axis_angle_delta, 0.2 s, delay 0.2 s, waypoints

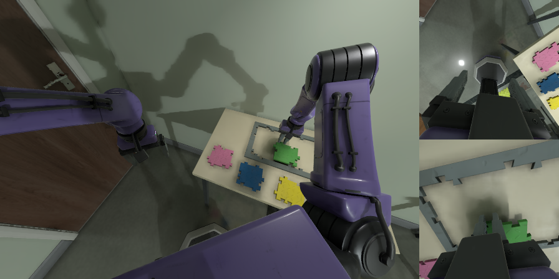R 429 -537 42, 3 -2 -100, -66 -75 0, 17. L 414 90 227, 0 0 -100, 0 -100 0, 94. Base. Camera 121 -24 638, 58 -19 -79, -31 -95 0

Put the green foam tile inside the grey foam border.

right position: 0.0 -0.2 -0.7; rotation: -0.41 -0.41 0.81 0.3; gripper: 0.0
left position: 0.0 0.0 0.0
base: 0.0 0.0 0.0
